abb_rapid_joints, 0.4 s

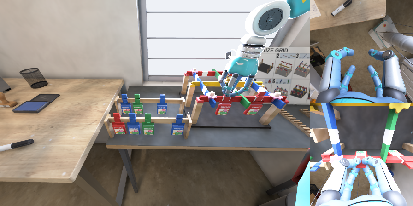R joints 68 98 -103 122 -97 51 25, 297 -460 921, -1 2 -100, -98 -21 1, 9, tips 0 -11 123, 11 0 123, 0 12 123, -11 0 123. L joints 84 78 -78 126 -81 82 -22, 366 283 1082, 0 0 -100, 6 -100 0, 48, tips 0 31 123, 31 0 123, 0 -31 123, -31 0 123. Torso joints 534. Base. Head -32 38. Camera 149 -45 1141, 67 -42 -62, -53 -85 0
T_ROB_R: MoveAbsJ [67.8,98.3,-103.0,121.7,-96.8,50.6,25.2], vmax, fine, tool0;
T_ROB_R: g_MoveTo 9.0;
T_ROB_R: Set_thumb [0.0,-10.8,123.1];
T_ROB_R: Set_index [11.0,0.0,122.7];
T_ROB_R: Set_middle [0.0,11.6,122.9];
T_ROB_R: Set_ring [-11.5,0.0,123.3];
T_ROB_L: MoveAbsJ [84.0,78.3,-77.7,126.1,-81.3,81.7,-21.7], vmax, fine, tool0;
T_ROB_L: g_MoveTo 48.4;
T_ROB_L: Set_thumb [0.0,31.0,123.0];
T_ROB_L: Set_index [31.3,0.0,123.0];
T_ROB_L: Set_middle [0.0,-30.8,123.2];
T_ROB_L: Set_ring [-31.3,0.0,122.6];
Set_torso [534.0];
Set_base [0.0,0.0,0.0];
Set_head [-31.9,38.0];

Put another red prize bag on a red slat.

T_ROB_R: MoveAbsJ [67.7,98.1,-103.0,121.6,-96.8,50.6,25.3], vmax, fine, tool0;
T_ROB_R: g_MoveTo 30.9;
T_ROB_R: Set_thumb [0.0,-22.9,122.6];
T_ROB_R: Set_index [23.6,0.0,122.2];
T_ROB_R: Set_middle [0.0,23.8,122.5];
T_ROB_R: Set_ring [-23.7,0.0,122.9];
T_ROB_L: g_MoveTo 48.2;
T_ROB_L: Set_thumb [0.0,31.3,123.0];
T_ROB_L: Set_index [31.4,0.0,123.6];
T_ROB_L: Set_middle [0.0,-30.6,123.1];
T_ROB_L: Set_ring [-31.2,0.0,122.7];
